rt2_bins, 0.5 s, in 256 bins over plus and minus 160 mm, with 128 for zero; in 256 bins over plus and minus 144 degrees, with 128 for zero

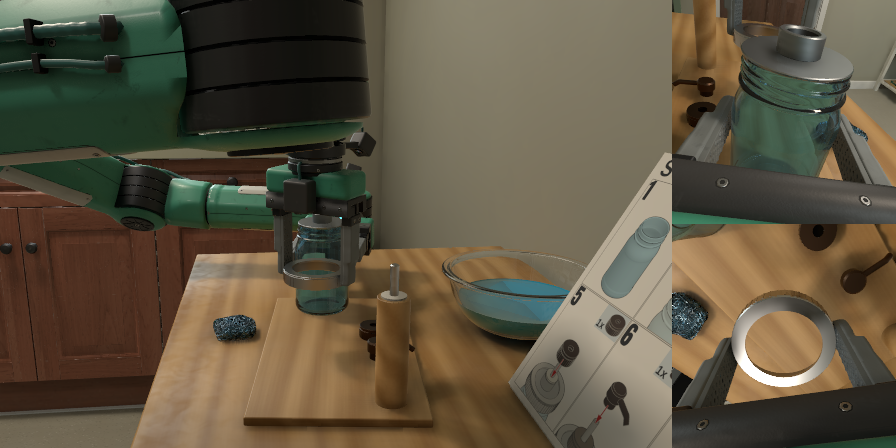R 565 -144 115, 0 0 -100, 59 -80 0, 77. L 626 -19 86, -61 -79 -11, -79 61 0, 76. Base. Camera 295 -799 343, 40 89 -24, 91 -41 1

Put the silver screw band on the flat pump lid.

0 149 172 197 128 128 166 99 128 128 128 128 128 128 103 128 128 128
